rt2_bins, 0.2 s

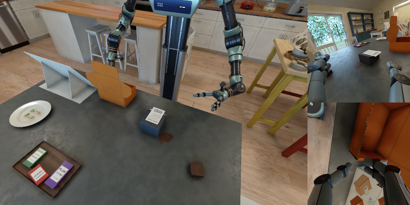R 365 -350 883, 45 -3 -90, 87 27 42, 26, tips 0 -24 146, 12 20 147, -12 20 147. L 453 328 928, 71 -70 -7, -69 -68 -25, 126, tips 0 75 145, 12 -74 147, -12 -74 147. Base. Camera 1101 267 1469, -68 -25 -69, -37 93 3

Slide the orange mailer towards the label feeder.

0 133 135 126 151 144 126 204 128 128 129 128 133 130 128 133 130 128 128 128 128 128 128 0 128 128 128 128 128 128 128 128 128 128 128 128
